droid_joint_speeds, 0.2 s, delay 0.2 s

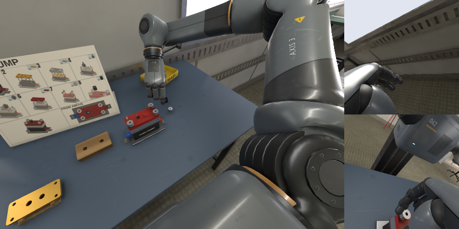R joints 116 72 -124 90 -30 92 52, 459 -200 965, 0 -1 -100, -85 52 -1, 15, tips 17 24 123, 26 69 125, 6 43 75, -13 40 67. L joints -35 59 64 135 61 -101 45, 313 567 1011, 0 1 -100, -70 -71 -1, 96, tips 17 13 122, 29 -106 123, 6 -107 125, -18 -107 121. Torso joints 531. Base. Camera 117 -41 1284, 57 -35 -74, -52 -85 0

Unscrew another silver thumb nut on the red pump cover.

[0.07, 0.60, 0.07, 0.71, -0.26, -1.06, 1.58, 0.84, 0.000, 0.000, 0.000, 0.000, 0.000, 0.000, 0.000, 0.000, 0.000, 0.000, 0.000, 0.000, 0.01, 0.04, 0.01, -0.02, 0.02, -0.02, 0.01, 0.00, 0.000, 0.000, 0.000, 0.000, 0.000, 0.000, 0.000, 0.000, 0.000, 0.000, 0.000, 0.000, -0.011, 0.000, 0.000, 0.00]
